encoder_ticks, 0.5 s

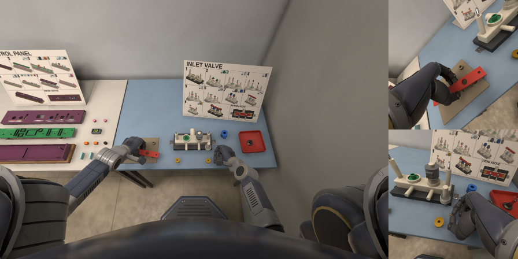R joints -5 -18 0 78 40 -21 -9, 372 -101 12, 8 48 -87, 99 -16 0, 0, tips 18 36 105, 19 54 108, 6 44 70, -10 41 62, -21 39 56. L joints -77 -39 49 88 22 -27 16, 386 261 45, 0 -1 -100, -98 19 0, 22, tips 15 -26 124, 24 -63 125, 5 -63 125, -10 -43 56, -22 -42 51. Torso joints 776. Base. Head 0 62. Camera 96 1 818, 47 0 -88, 0 -100 0
1987,1847,2049,2937,2504,1814,1951,0,18,36,105,19,54,108,6,44,70,-10,41,62,-21,39,56,1172,1604,2608,3044,2298,1736,2228,22,15,-26,124,24,-63,125,5,-63,125,-10,-43,56,-22,-42,51,776,0,0,2048,2048,2752

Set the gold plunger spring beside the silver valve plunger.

2003,1836,2040,2971,2472,1792,1979,0,18,37,105,19,52,107,6,44,69,-10,41,61,-21,40,55,1173,1604,2608,3045,2298,1736,2228,8,16,-51,116,22,-52,121,5,-50,119,-10,-43,56,-22,-42,51,776,0,0,2048,2046,2752
